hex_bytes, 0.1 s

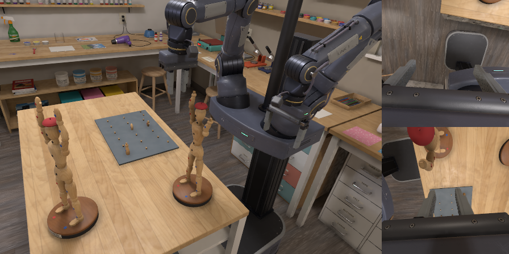R -21 330 772, -1 100 1, -85 0 -53, 36. L 327 441 709, 0 100 0, -58 0 81, 110. Base. Camera 707, 4 52 85, 100 -7 0

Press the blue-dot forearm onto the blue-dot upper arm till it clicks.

7278748B4800800800AC8800800800800800800000800800800
